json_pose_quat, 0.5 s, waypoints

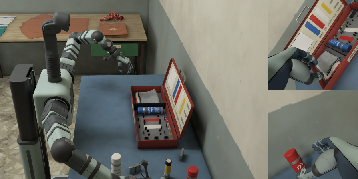R 588 -509 148, 68 67 -31, 70 -71 0, 71, tips 13 -3 105, 18 80 105, 3 81 105, -11 81 103. L 425 297 225, 9 -2 -100, -98 17 -9, 23, tips 13 -21 104, 18 -57 105, 3 -57 105, -11 -57 103. Base. Camera 317 -1406 1132, 8 85 -52, 100 -8 3
{"right": {"position": [0.588, -0.509, 0.148], "rotation": [0.225, -0.748, -0.307, -0.544], "gripper": 0.071, "thumb": [0.013, -0.003, 0.105], "index": [0.018, 0.080, 0.105], "middle": [0.003, 0.081, 0.105], "ring": [-0.011, 0.081, 0.103]}, "left": {"position": [0.425, 0.297, 0.225], "rotation": [0.030, -0.642, 0.765, -0.036], "gripper": 0.023, "thumb": [0.013, -0.021, 0.104], "index": [0.018, -0.057, 0.105], "middle": [0.003, -0.057, 0.105], "ring": [-0.011, -0.057, 0.103]}, "base": [0.000, 0.000, 0.000]}

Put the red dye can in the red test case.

{"right": {"position": [0.613, -0.502, 0.114], "index": [0.017, 0.081, 0.105], "middle": [0.004, 0.080, 0.105]}, "left": {"thumb": [0.013, -0.022, 0.104], "ring": [-0.011, -0.058, 0.103]}}
